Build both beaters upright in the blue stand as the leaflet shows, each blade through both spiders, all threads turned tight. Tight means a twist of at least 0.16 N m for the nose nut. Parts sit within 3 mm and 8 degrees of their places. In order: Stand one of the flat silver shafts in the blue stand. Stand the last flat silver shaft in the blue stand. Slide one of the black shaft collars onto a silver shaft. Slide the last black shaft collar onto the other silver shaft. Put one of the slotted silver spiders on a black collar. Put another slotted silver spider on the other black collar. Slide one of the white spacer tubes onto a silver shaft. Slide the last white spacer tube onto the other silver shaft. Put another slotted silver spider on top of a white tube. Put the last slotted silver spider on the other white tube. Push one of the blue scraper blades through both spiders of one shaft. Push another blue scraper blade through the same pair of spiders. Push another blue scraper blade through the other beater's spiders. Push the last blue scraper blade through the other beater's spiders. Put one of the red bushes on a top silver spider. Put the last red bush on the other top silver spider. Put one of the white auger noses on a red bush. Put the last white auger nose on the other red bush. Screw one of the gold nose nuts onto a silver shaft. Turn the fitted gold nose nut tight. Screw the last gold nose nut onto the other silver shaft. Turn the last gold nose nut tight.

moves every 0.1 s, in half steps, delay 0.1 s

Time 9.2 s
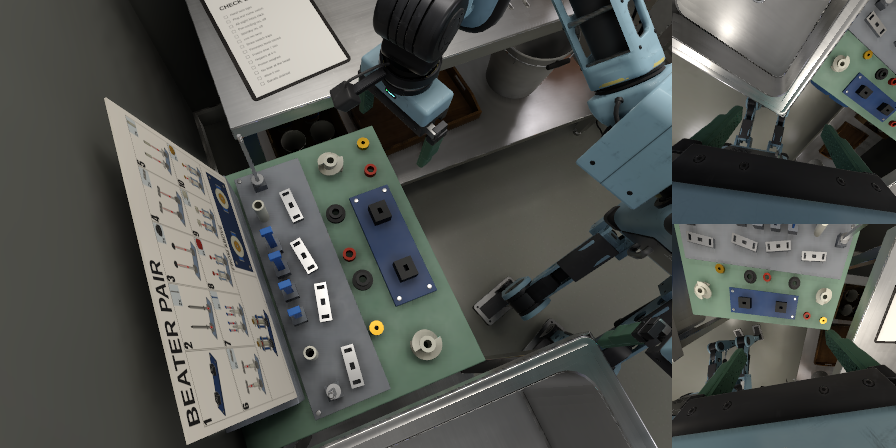C570 R516630332500600499434500575110e566589389 L586628248500600500434500575110e633595190

hold
R500496500 L500496500
R500486500e494500504 L500484500e494502500
R500470500e490492508 L500470502e490496502
R500458502e492478506 L500460502e492482504
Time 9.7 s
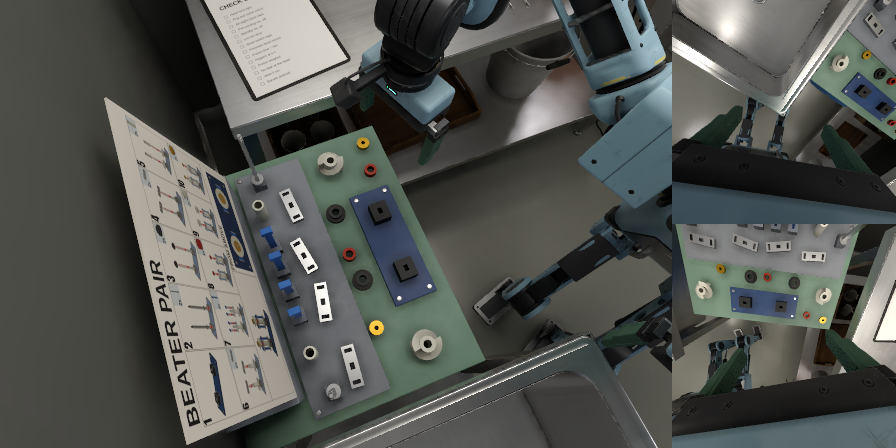C570 R516627332499600499434500575110e565589389 L587626248500600500434500575110e632595190

R502450502498500502500e496468504 L502452500498500502500e496472508
R502448500e498464502 L502448500e498468508
R502452500e496462502 L502452502e500466508
R500454500e496460502 L500454502e502462508
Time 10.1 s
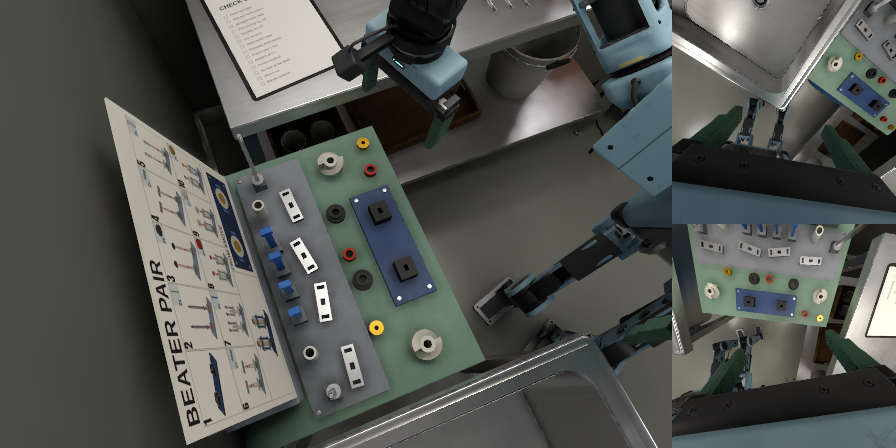C570 R516616332498600498434500575110e564583390 L587615248499600499434500575110e631590192

R500454500e498456502 L500454500e506458508
R500458502e500456502 L502456500e506458508
R502458502e502456504 L502458500498500500500e508460508
R502456500e502454504 L500456500e508458510
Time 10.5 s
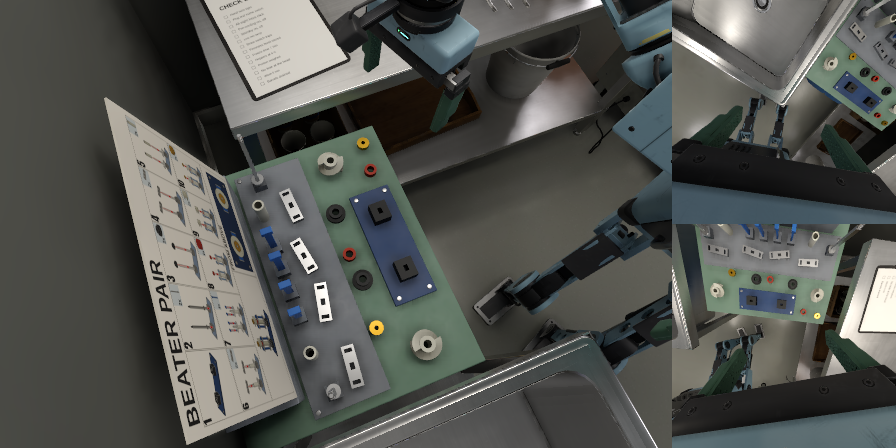C570 R516606332499600498434500575110e564574391 L587605249499600499434500575110e632581193

R500454500e504450504 L500456502e512456510
R500458500e504450504 L500460502e514458510
R500460500e506448502 L500460500e516460512
R498464500e506448500 L500462498e516462512
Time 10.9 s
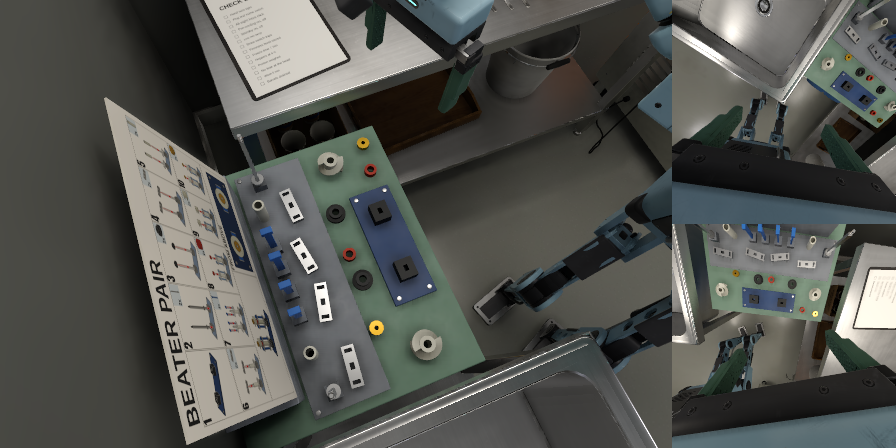C570 R516597332499600498434500575110e564563391 L587595249499600498434501575110e635571196

R498474498e504452498 L498472498e516470512
R496486496e502458498 L496486496502500498500e516480512
R496500496502500498500e496478496 L496500496
L496508496502500498500
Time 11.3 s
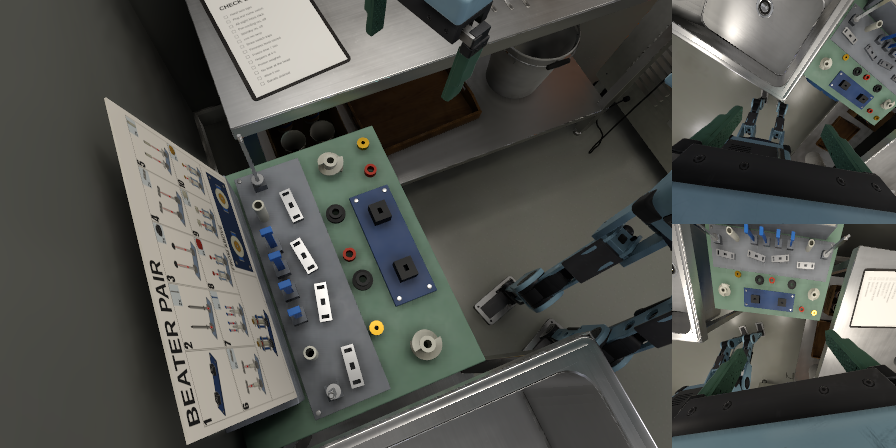C570 R516592332499600498434500575110e565552391 L587590248499600499434501575110e638565199

L498506498
hold
hold
B499500501
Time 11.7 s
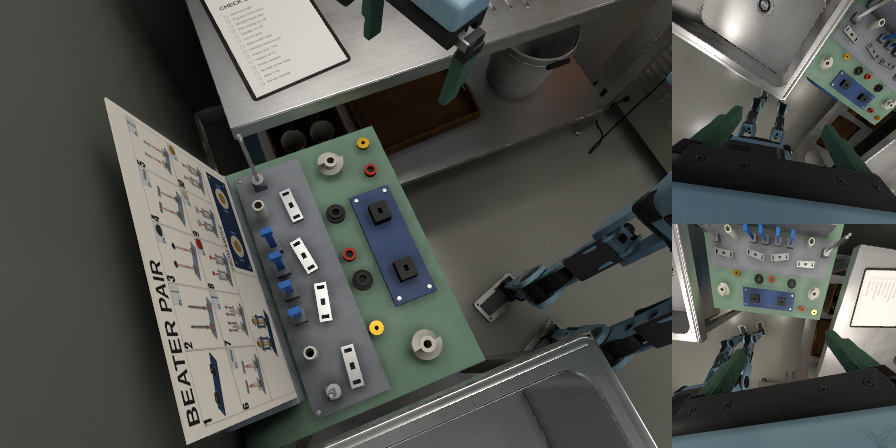C570 R515593332500600499434500575110e564552390 L586591248500600500434500575110e638565199

B495496507
B487490520
B478483534
B469476547
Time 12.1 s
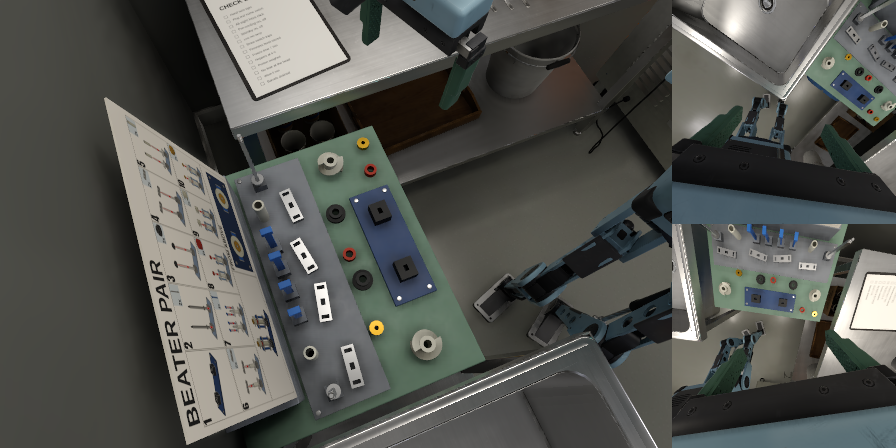C570 R515593329500600500431500572110e563552390 L589591248500600500431500572110e642565201

B462470557
B458466565
B456464569
B455463571
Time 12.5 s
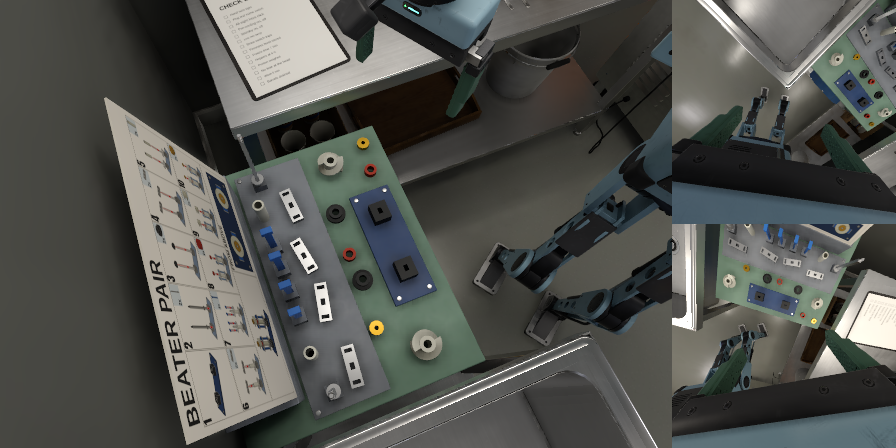C570 R515592324500600499419500559110e551552392 L602591258500600500419500559110e660565218

B457464568
B460467563
B465472555
B472478544
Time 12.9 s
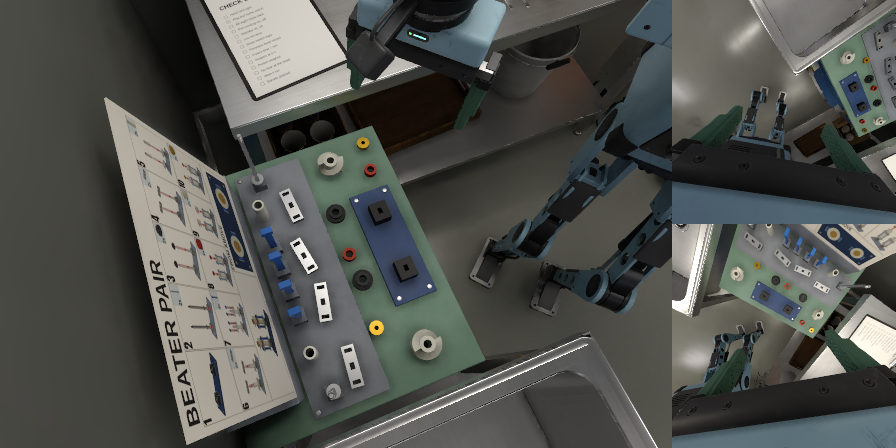C570 R515592318500600499409500541110e537552391 L613591271500600499409500542110e679565244

B480484531
B489491518
hold
hold
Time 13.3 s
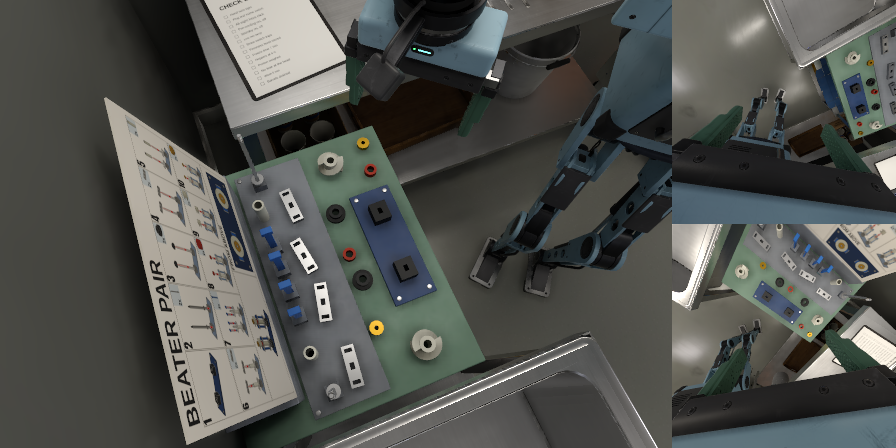C570 R515592315500600499406501533110e530552389 L617591276500600499406501534110e686565257

hold
R500500500
hold
hold
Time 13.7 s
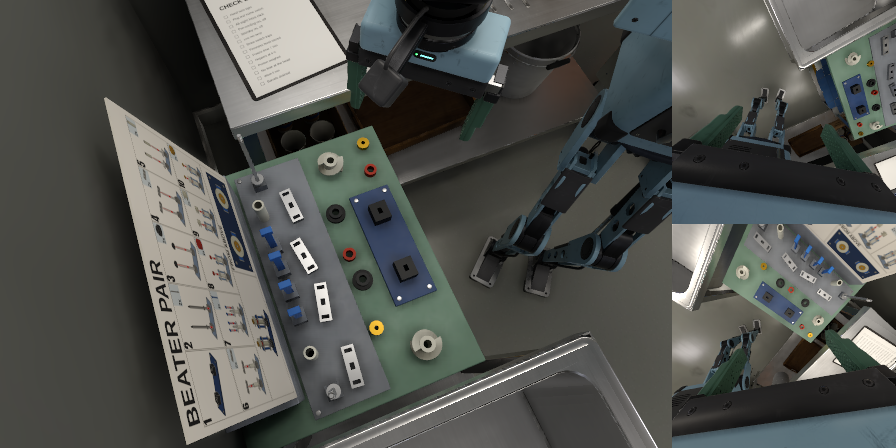C570 R515592314500600499406500534110e530552389 L617591275500600500406500534110e686565257

hold
hold
hold
hold
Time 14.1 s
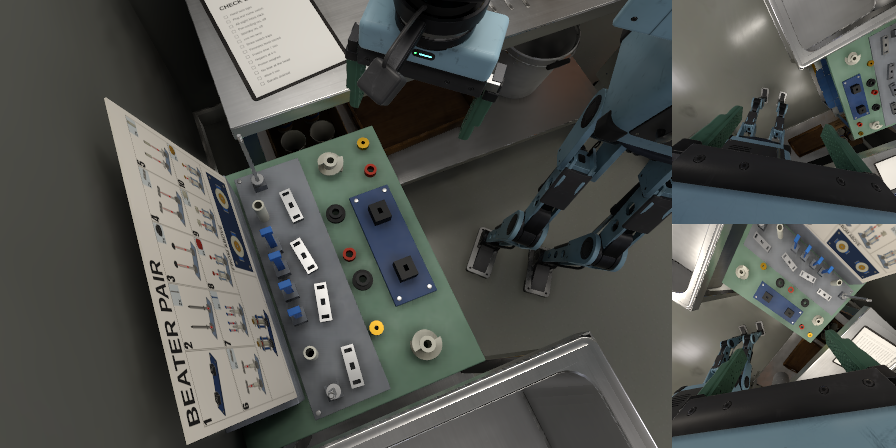C570 R515592315500600499406500534110e530552389 L617591275500600500406500534110e686565257

R492512506496504500460
R484526510494508502460 L500500500
R472544518490514504460
R466554525486518506460e483570544
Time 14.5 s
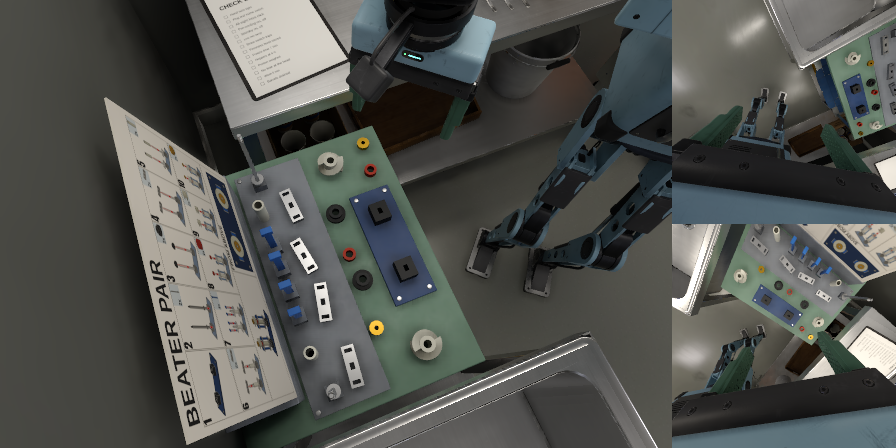C570 R512596316499600496407501538083e528555392 L617591275500600500406500534110e686565257

R462560525486520506460e495554550
R462558523486520508465e507526546
R464558523488520508500e521494546
R458564527486520508500e527478544
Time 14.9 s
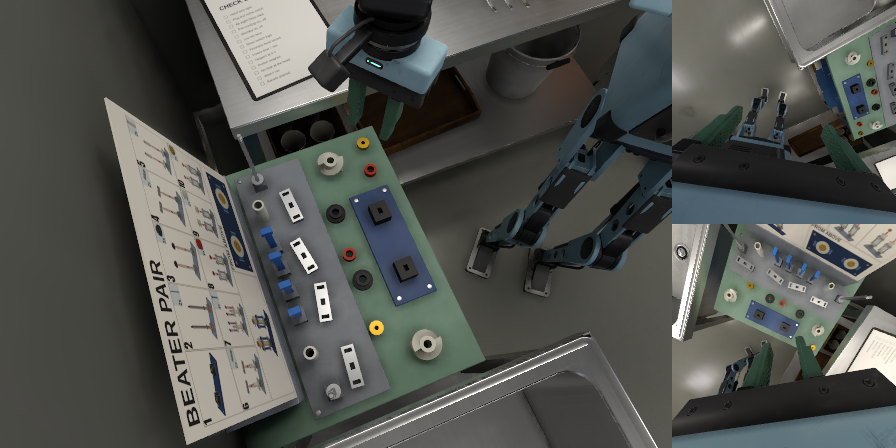C570 R504609321492599486414501551027e527566402 L617591275500600500406500534110e686565257

R449576531486522510500
R443580533484524512500
R443586533486526512500
R443582531486526512500
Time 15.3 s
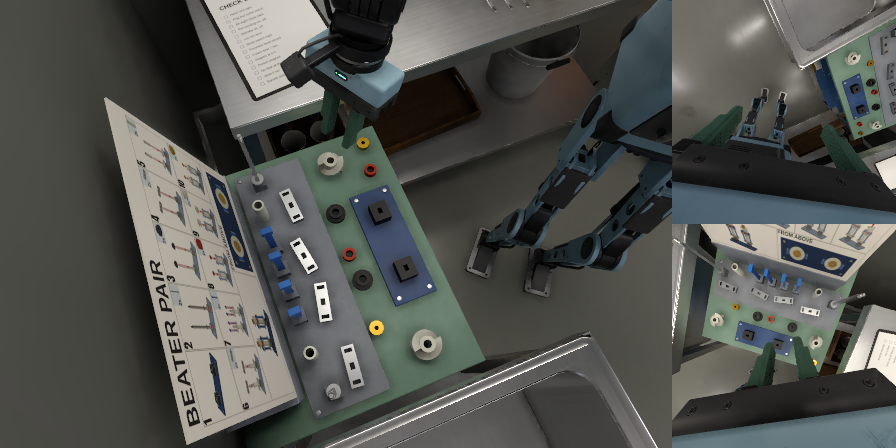C570 R493626328482596477424501565027e532563410 L617591275500600500406500534110e687565257

R442580529486524514500
R443582531488522514500
R441584533488522514500
R441582531490522514500
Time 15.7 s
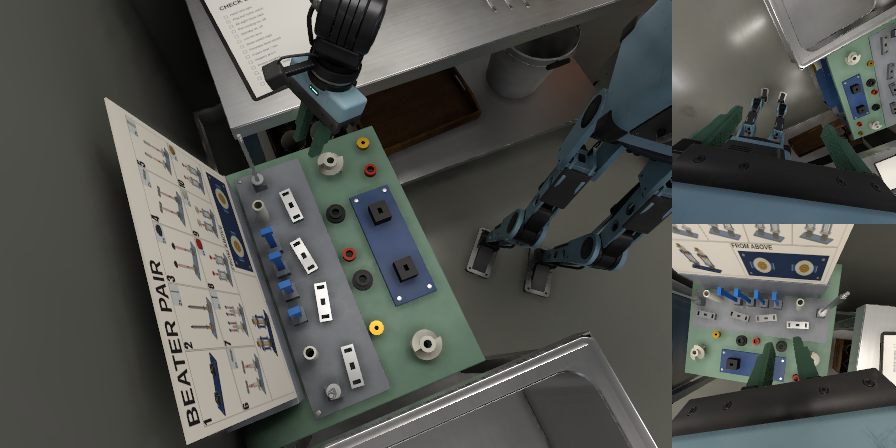C570 R480644335468591473437501578027e533564412 L617591275500600500406500534110e687565257

R443582531490522514500
R441582533490522514500
R441582531492520514500
R441580531494520514500
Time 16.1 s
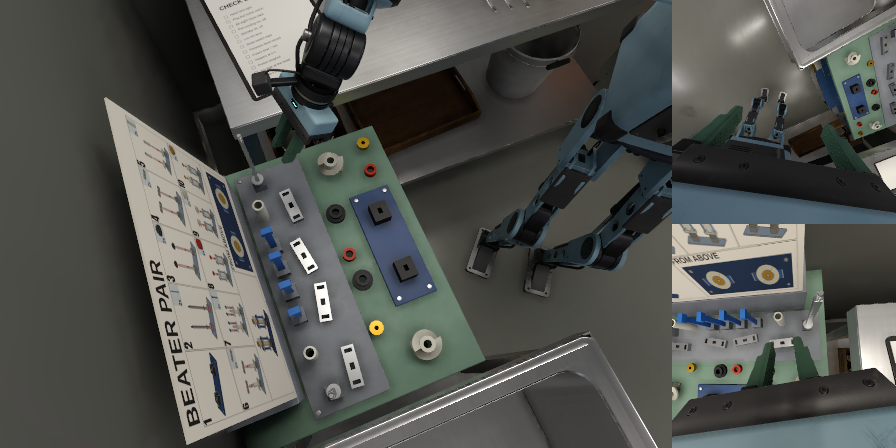C570 R468662341455585472450501587027e529570409 L617591275500600500406500534110e687565257

R444578529494520514500
R454562523494516512500
R468540515496510508500
R482520508498506504500
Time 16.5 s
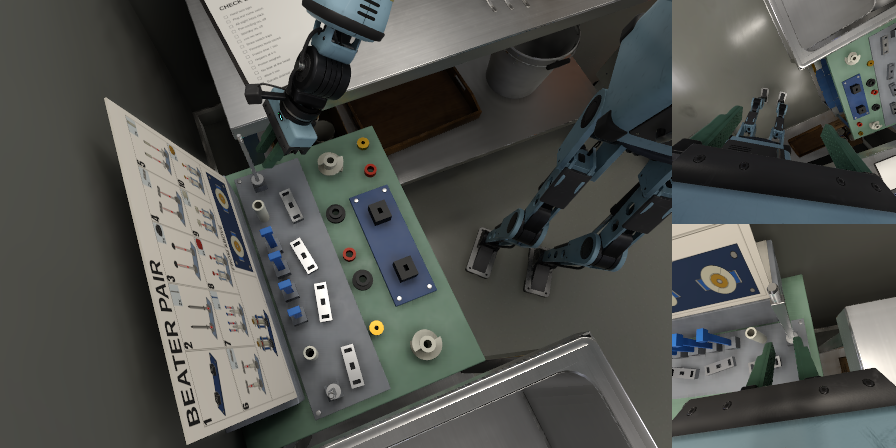C570 R457676347444579475461501592027e525581405 L617591275500600500406500534110e687565257

hold
hold
R488512500502502502500
R474524496502502504500
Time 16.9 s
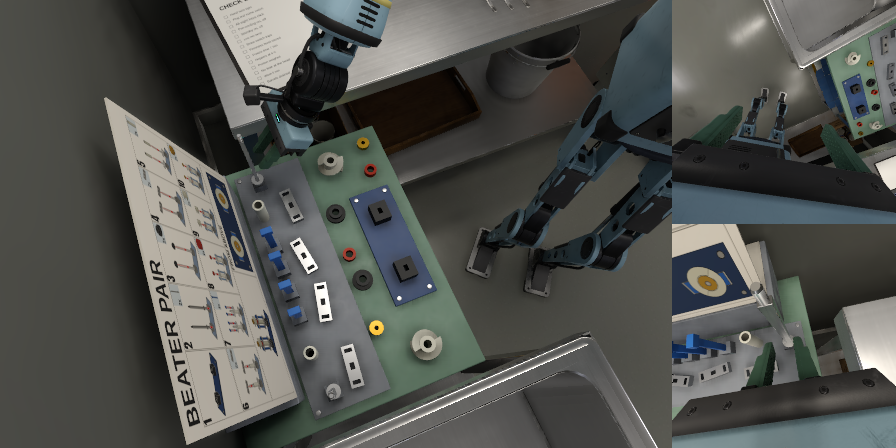C570 R455678348443579476463501593027e524583404 L617591275500600500406500534110e687565257

R472534492
R472536490
R478528492
R486518494
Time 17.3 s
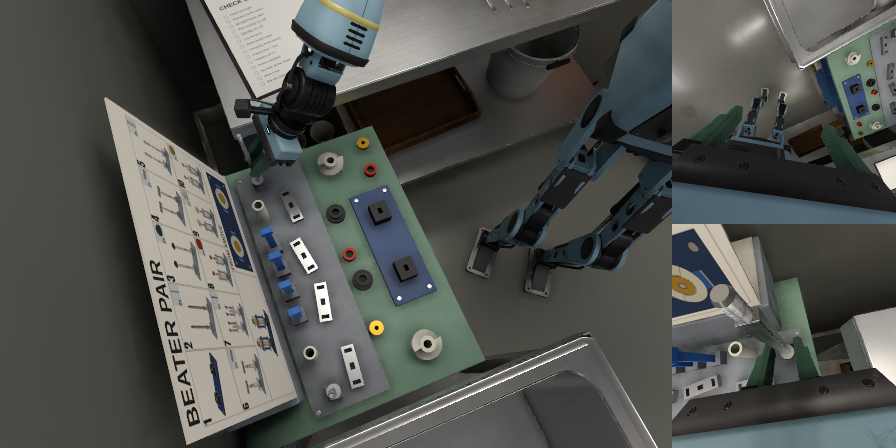C570 R449686346442578477463500593027e522590400 L617591275500600500406500534110e687565257

R494508498
hold
hold
R500500500500502500474
hold
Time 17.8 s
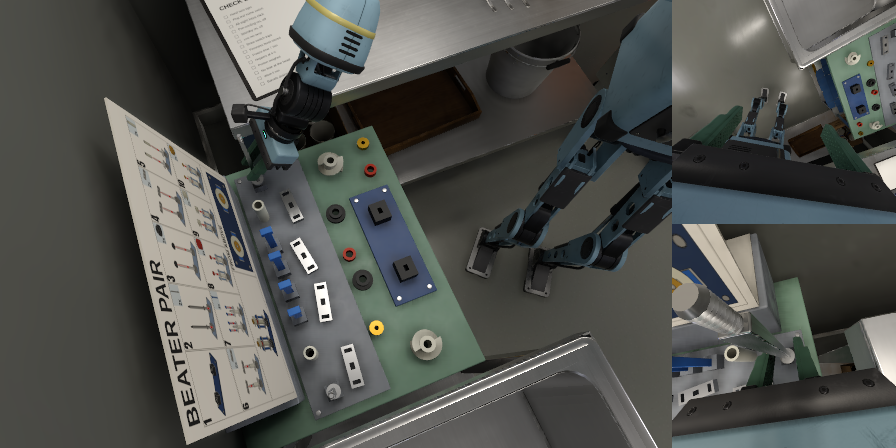C570 R448687346442578477463500593027e522593398 L617591275500600500406500534110e687565257

hold
hold
R498498502
R498484502
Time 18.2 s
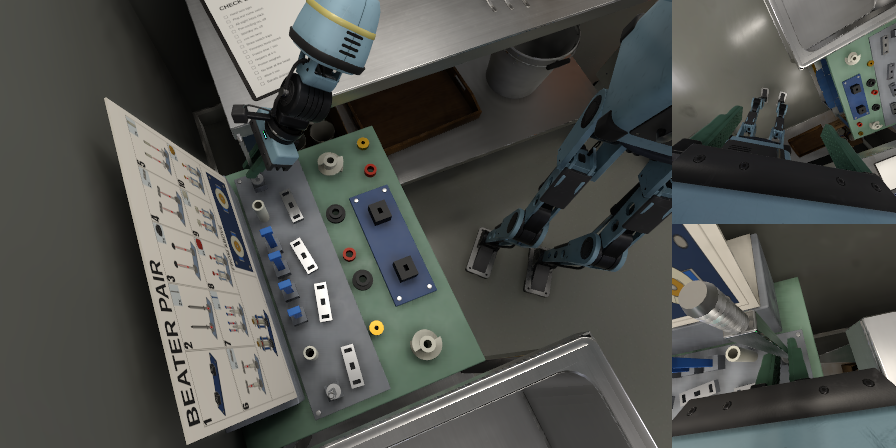C570 R448687345442578477464501593012e522593398 L617591275500600500406500534110e687565257

R500466502
R502444502
R510428500
R534424491
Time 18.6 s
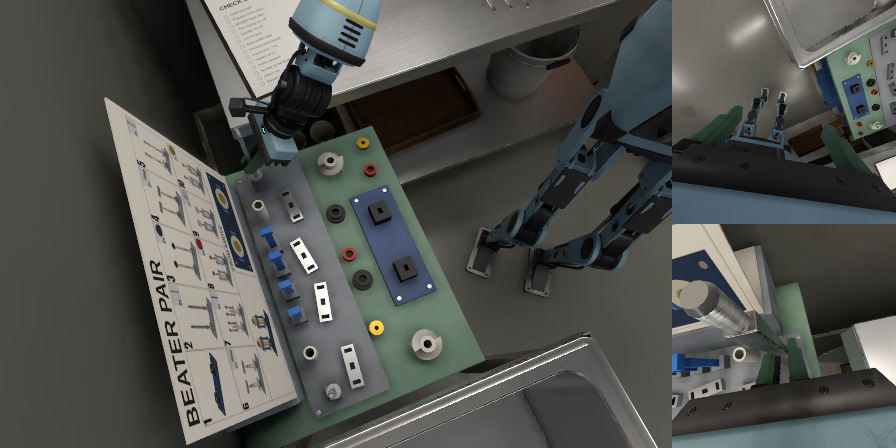C570 R448681346442578477464500593012e523589400 L617591275500600500406501534110e687565257

R562430483
R582448477
R596470474e519476530
R602492474
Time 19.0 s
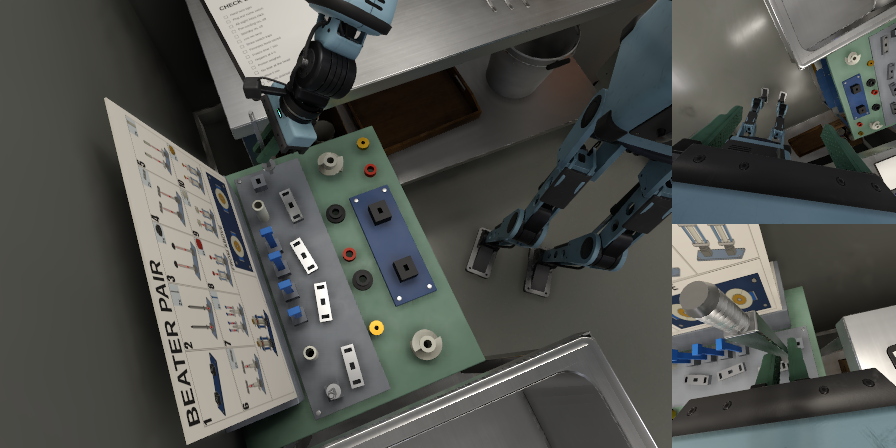C570 R460666343441578478464500593012e526578407 L617591275500600500406501534110e687565257

R604508472500498498500
R602518472
R602526472
R602530472
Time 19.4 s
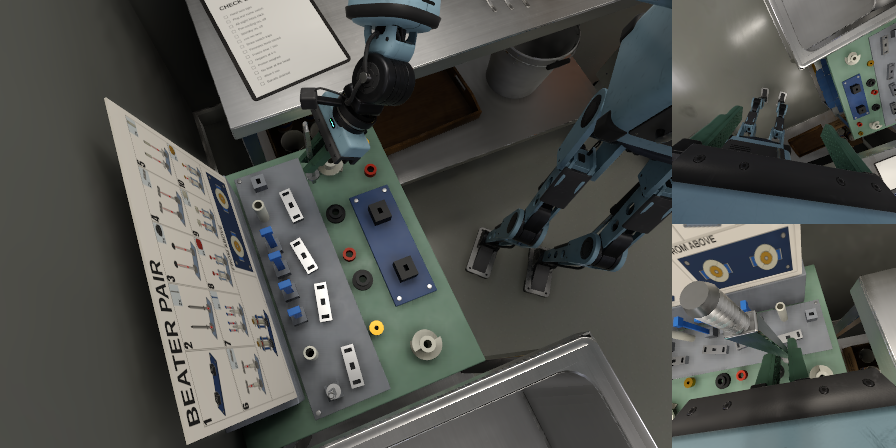C570 R482667337442578477464500593012e528578409 L617591275500600500406501534110e686565257

R598532472
R596532474
R590530476
R568524483
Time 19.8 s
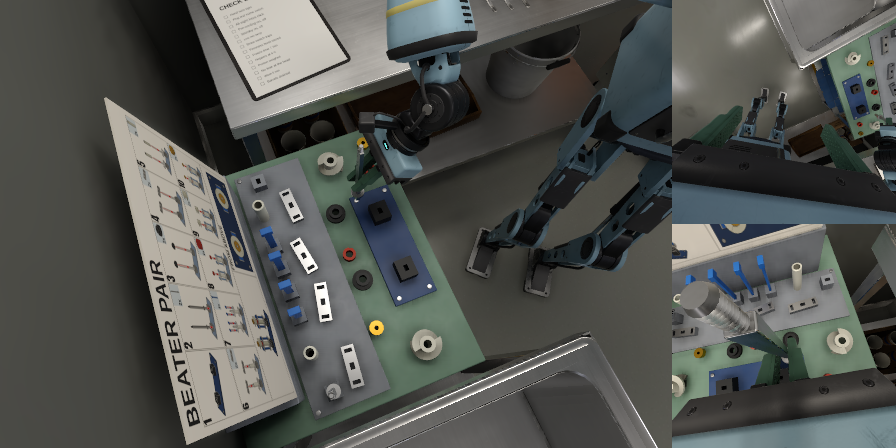C570 R503674331442578477463500593012e524585404 L617591275500600500406501534110e686565257

R542516489
R520508494
hold
hold
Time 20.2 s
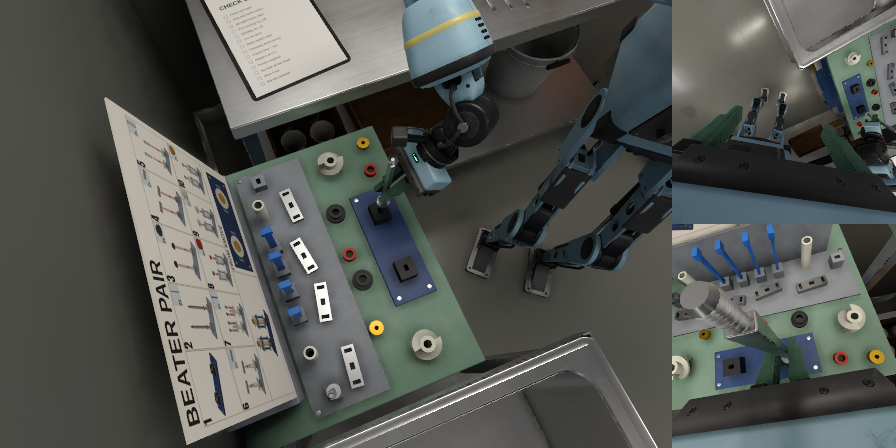C570 R514678328442578478463500593012e522591399 L617591275500600500406501534110e686565257

R500498500
hold
R498504500498502500500
R498512500
R500516500
R500518500
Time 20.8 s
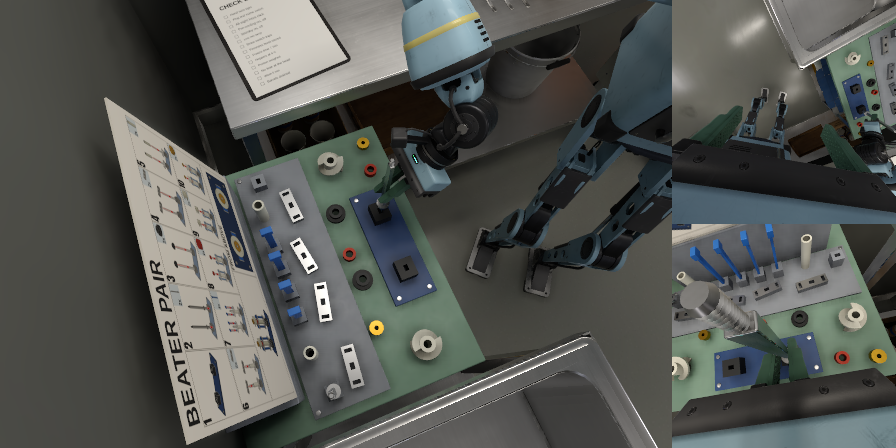C570 R514679328442578477464501593012e522591399 L617591275500600500406500534110e686565257

R500524502500502500500
R500530502
R500540502
R500542502
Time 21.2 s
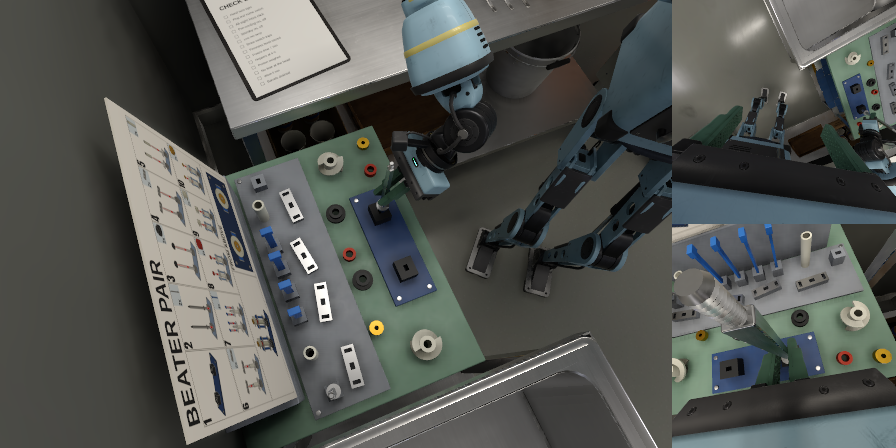C570 R514681328441577477465501594011e522593397 L618591276500600500406500534110e686565257

R500536502
hold
hold
hold
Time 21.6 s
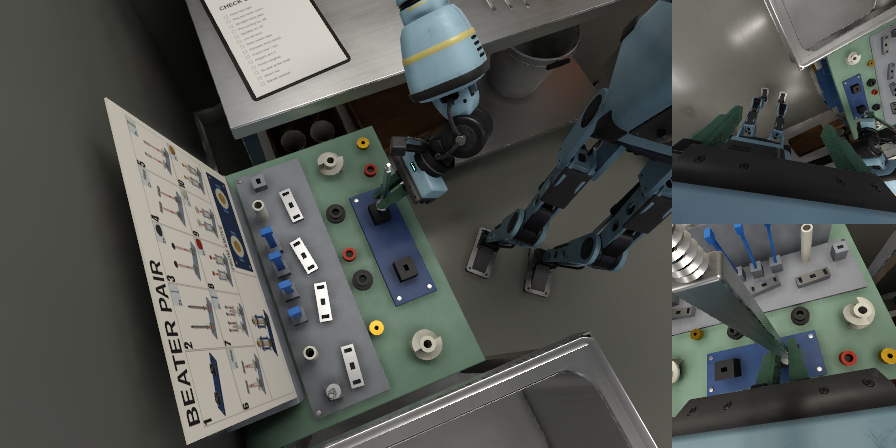C570 R513684328441577477465501594012e521595396 L618591275500600500406500534110e686565257

R502508502
R500500502500500498500
R500490502
R500482500500500500500
R500484498
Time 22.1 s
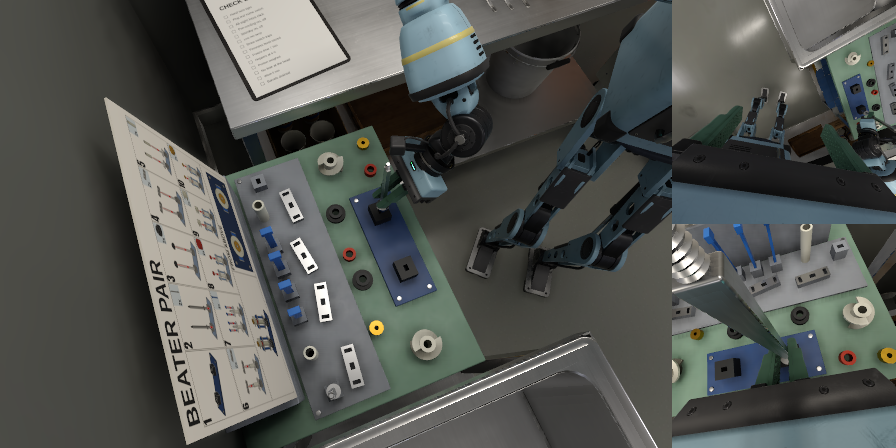C570 R513684328441578477465501594012e521594397 L617591275500600500406501534110e686565257

hold
hold
hold
R500500500500498504500
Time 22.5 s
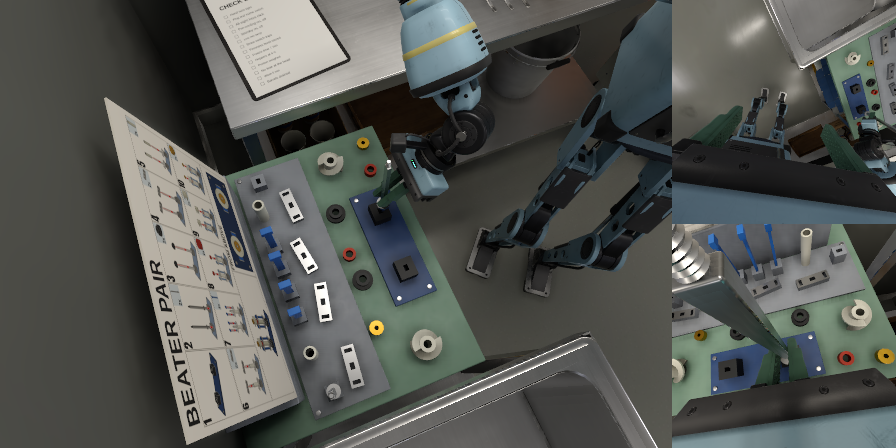C570 R513682328441577477465501594012e522594397 L617591275500600500406500534110e686565257

R498502500498496506500
R498508500498496506500
R498514502498496504500
R500518502
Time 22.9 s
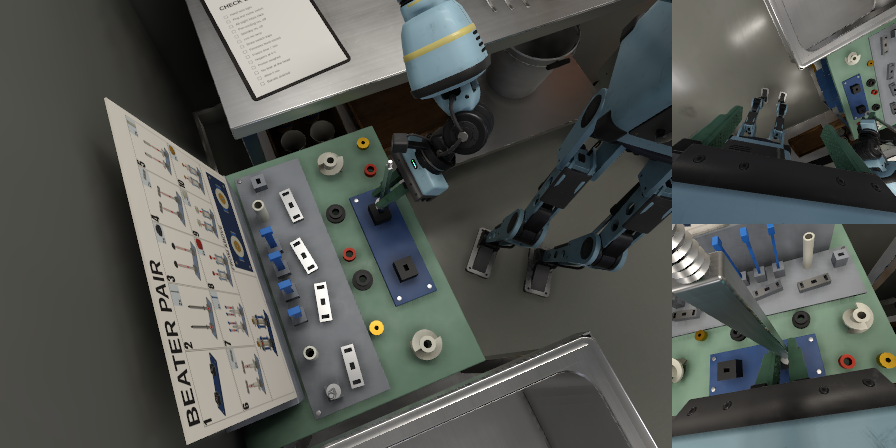C570 R513683328439575475463501593012e521594397 L617591275500600500406500534110e686565257

R500518500
R500522498
R500526500
R500524500
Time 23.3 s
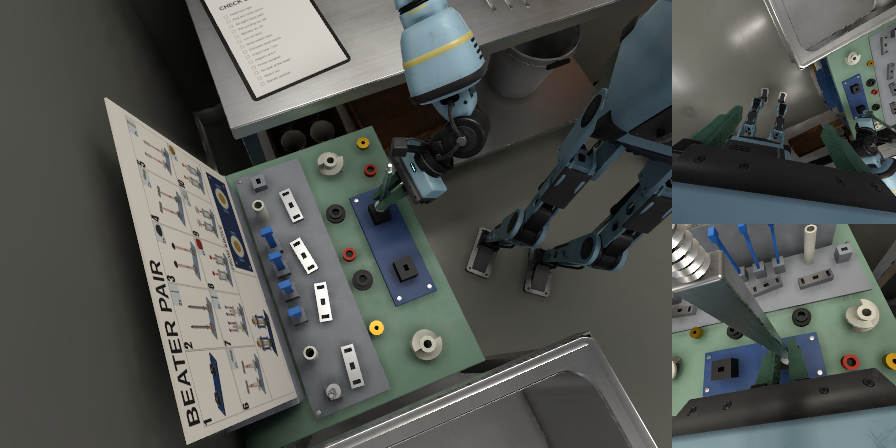C570 R513687328439575474462501592012e521597395 L617591275500600500406500534110e686565257

R500520500
hold
hold
hold
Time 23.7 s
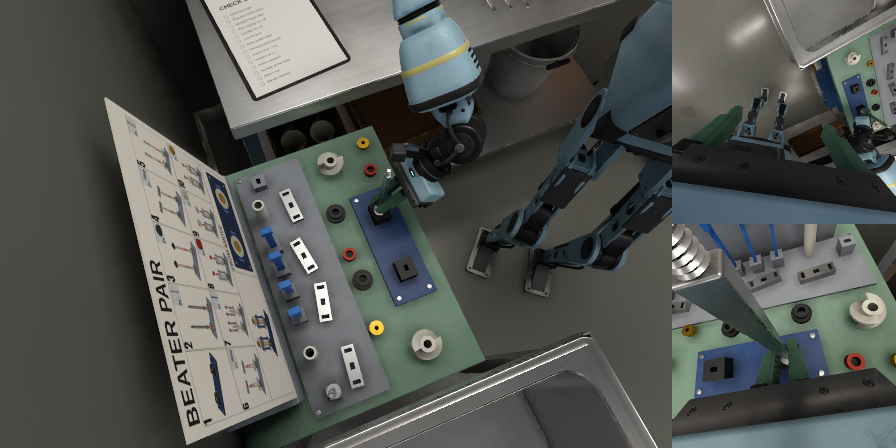C570 R513691328439575474462501592012e521599394 L617591275500600500406500534110e686565257

R500504500500500500510
hold
hold
hold
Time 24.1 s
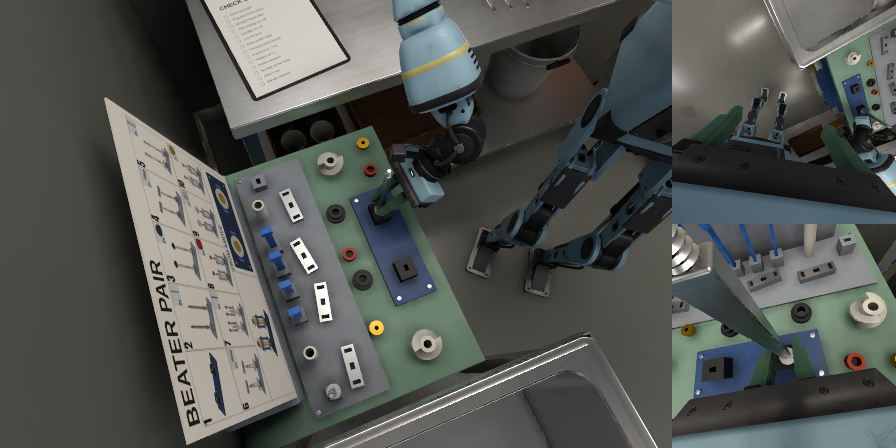C570 R513691328439575474462501592022e521600394 L617591275500600500406500534110e686565257

R502498500
R510488504
R520474508
R538456511
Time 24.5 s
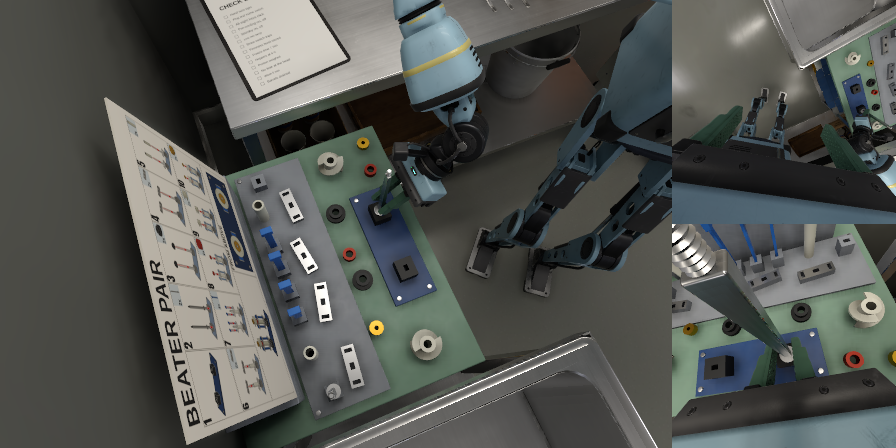C570 R514689328439575474462501592022e521599394 L617591275500600500406500534110e686565257

R554444509500500500504
R562456491
R559478467
R549504437
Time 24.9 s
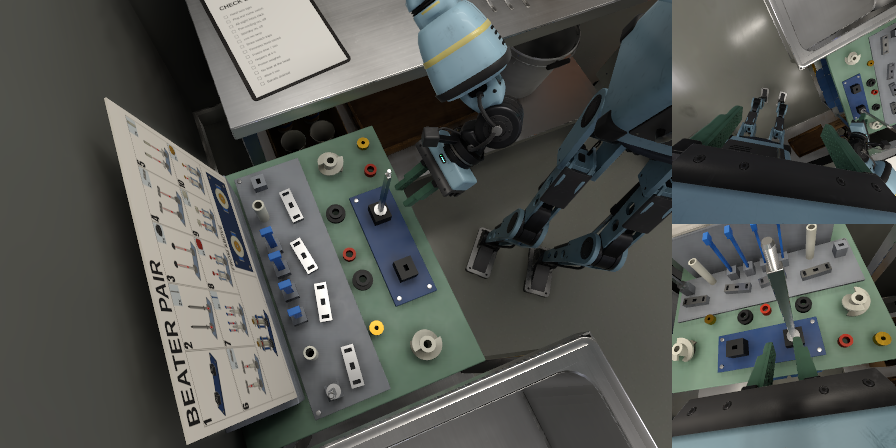C570 R526680328439575474462501592026e521597395 L617591276500600500406500534110e686565257

R539522415e497578418
R524532404
R510532398500500500500
R498530398502500498500
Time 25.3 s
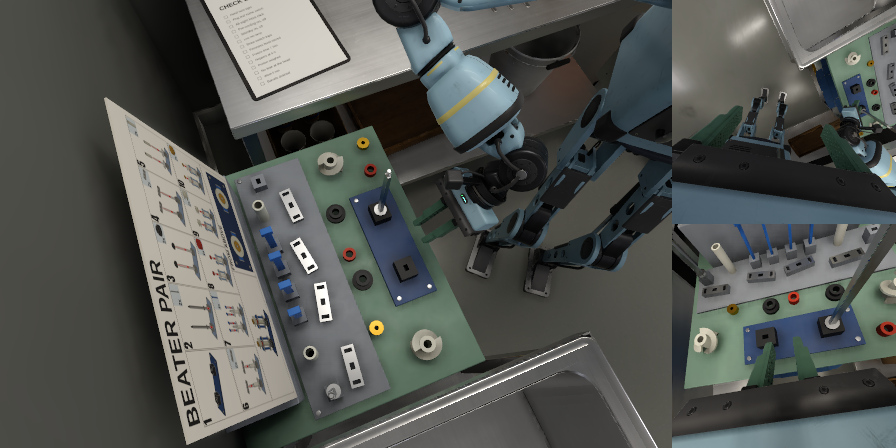C570 R533685309439575474462501592026e520612380 L617591275500600500406501534110e686565257

R484522398
R470510398500500498500e513520436
R462502401e513510438
R454494405500500498500e511506444
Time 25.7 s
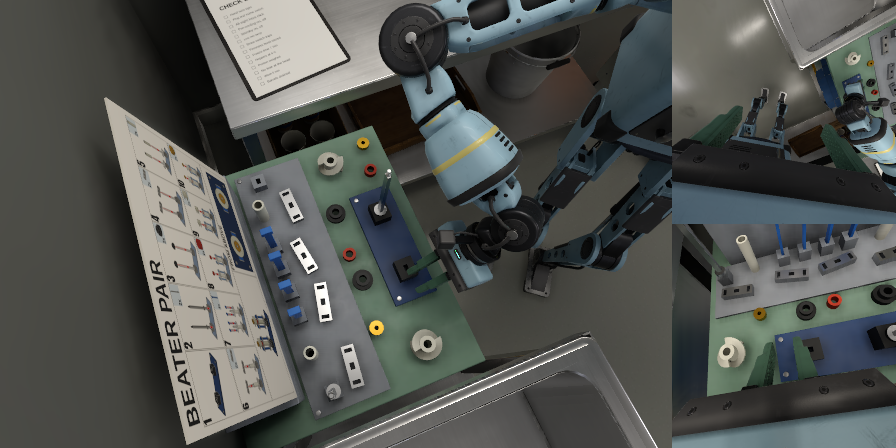C570 R528688287440576475462500593026e523621364 L617591275500600499406501534110e686565257

R448490409e511504448
R443484413500502498500e511498448
R439476415
R437476419
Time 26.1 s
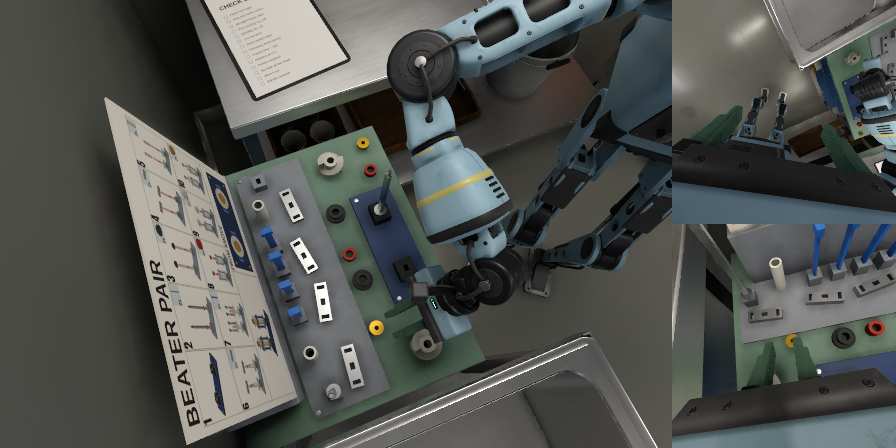C570 R516685267440577476464500593026e526622352 L617591275500600500406501534110e686565257

R435474421500500498500
R435472423
R439474429500500498500
R455482447502500498500
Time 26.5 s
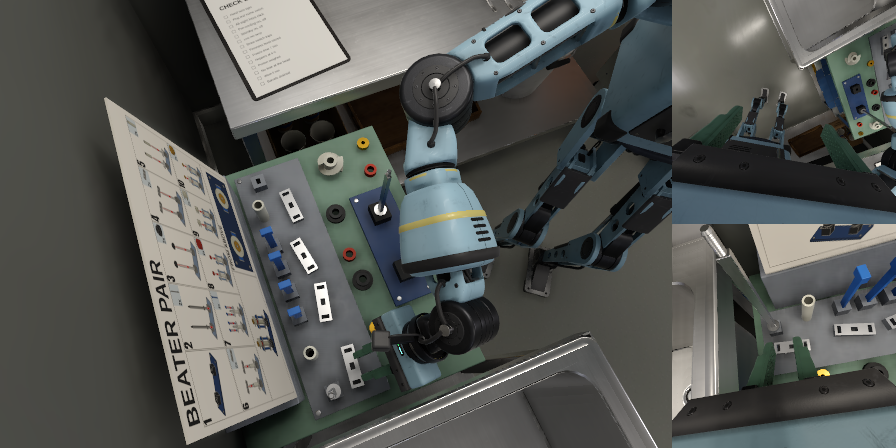C570 R502680250442578477464501593026e530621340 L617591275500600500406501534110e686565257

R471488466e515488466
R486494484
hold
hold
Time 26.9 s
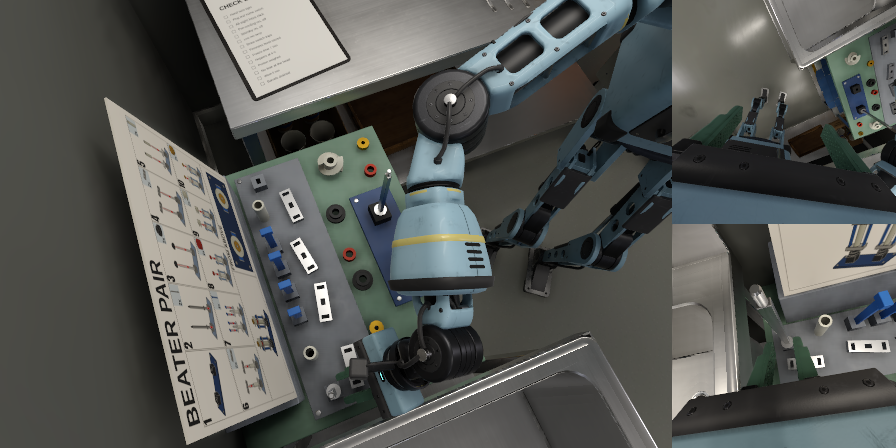C570 R497677244442578477464500593026e533618331 L617591275500600500406500534110e686565257

hold
R490512496500502500500
R482524492
R478534490
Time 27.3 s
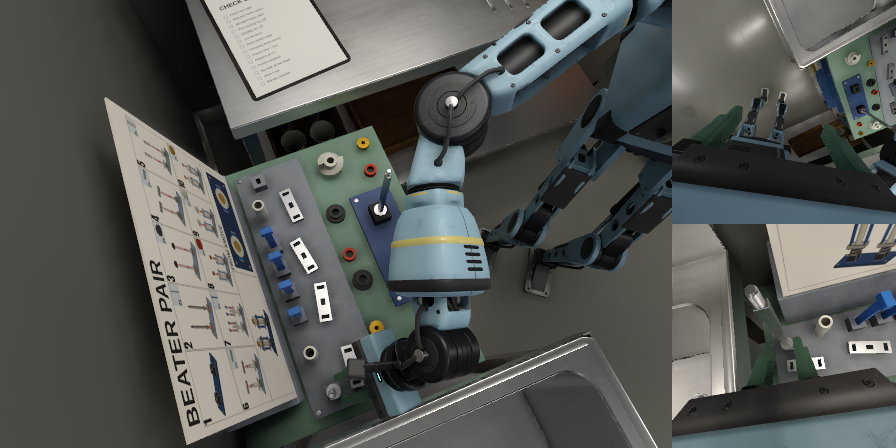C570 R495679243442578478465500594026e534619331 L617591275500600500406500534110e686565257

R474534490498500500500
R478528492
R484520494
R494510496
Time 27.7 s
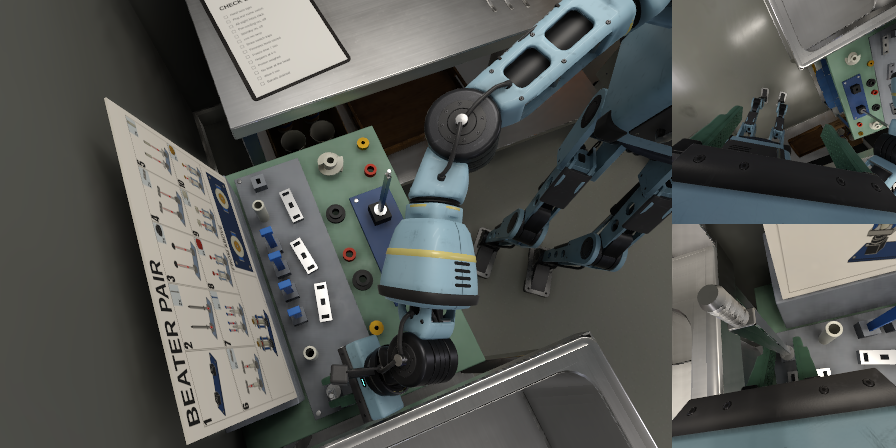C570 R490686241442578478465501594026e538622327 L617591275500600500406501534110e686565257

hold
hold
R500500500500500500474
hold
hold
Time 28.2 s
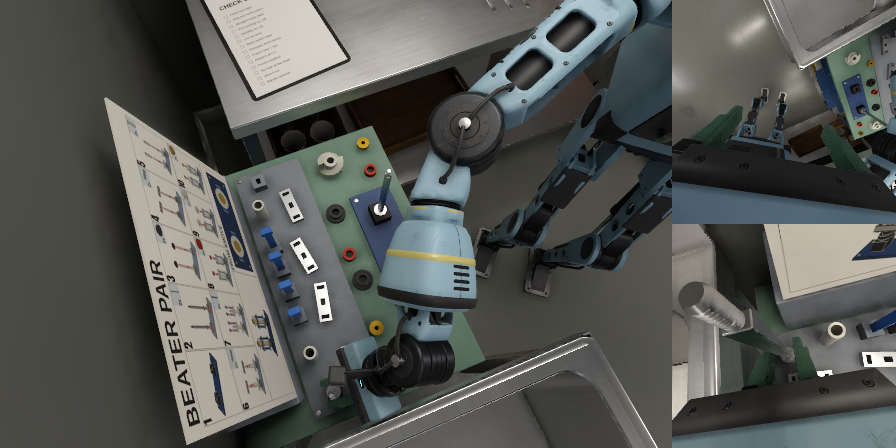C570 R490687241442578477465501594019e539622326 L617591275500600500406500534110e686565257

hold
R500492500
R500478500
R500456502
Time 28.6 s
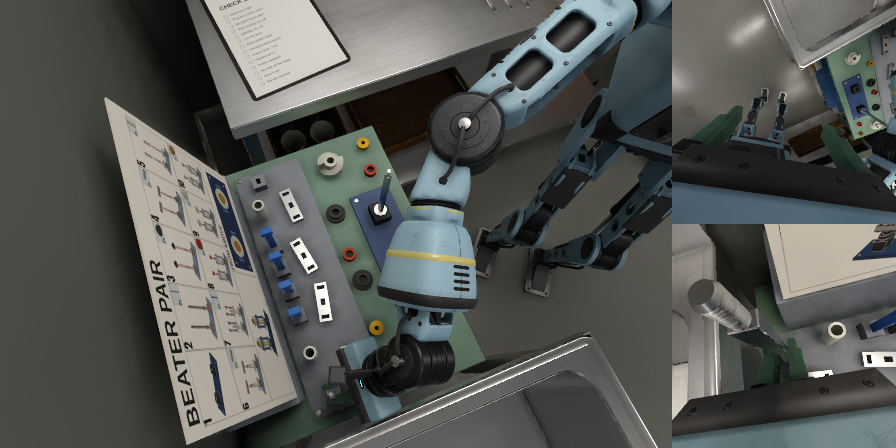C570 R490686241442578477465501594012e538622326 L617591275500600500406500534110e686565257

R502440504
R510430516
R525428538e457466549
R537440559e453468567
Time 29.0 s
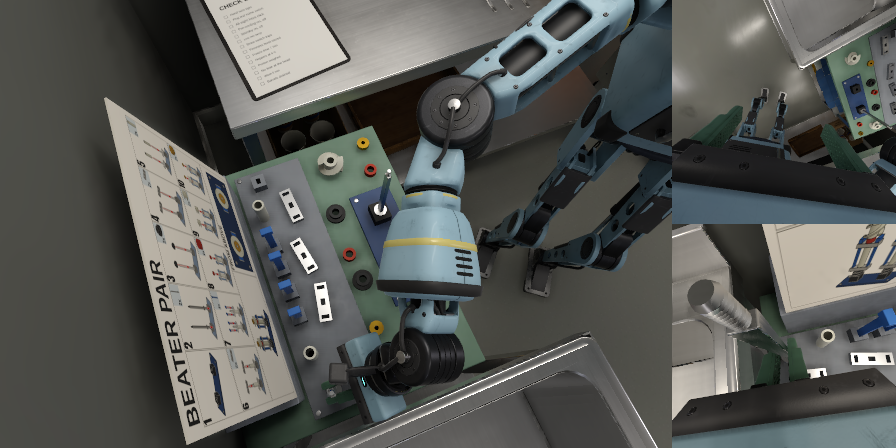C570 R491674243442578477465501594012e534618330 L617591275500600500406500534110e686565257

R545458577e457478577
R552484589e463488581
R554502591
R556516591
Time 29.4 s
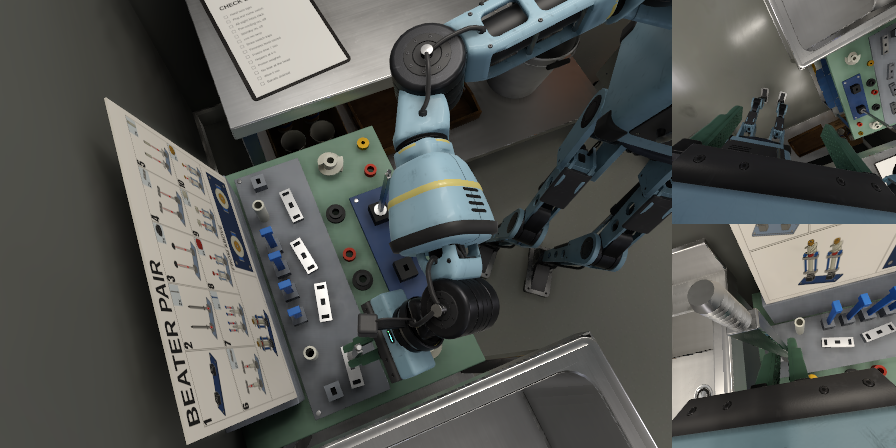C570 R500665258442578477465501593012e524612347 L617591275500600500406500534110e686565257

R554520589
R554528589502500498500
R554530589
R553532587
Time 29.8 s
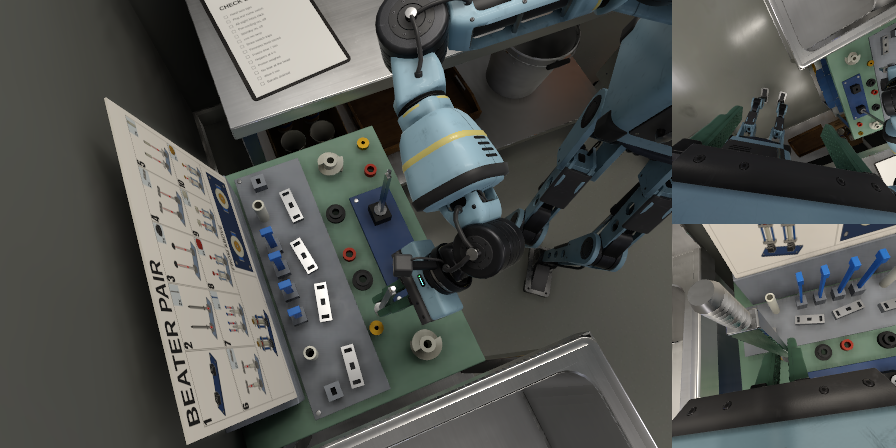C570 R512669277442578477464501593012e521612362 L617591275500600500406500534110e686565257

R551532583e495492546
R543528569e497492534
R529520548
R516512528
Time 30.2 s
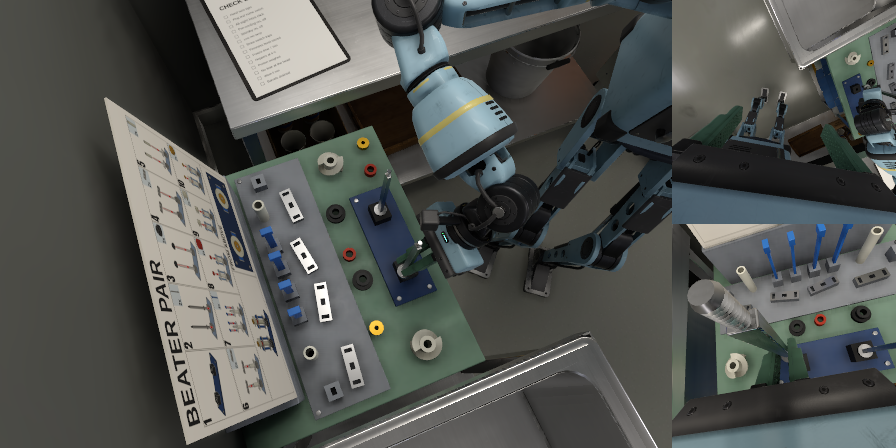C570 R523676294442578477464501593012e520611372 L617591275500600500406500534110e686565257

hold
hold
R500500500
hold
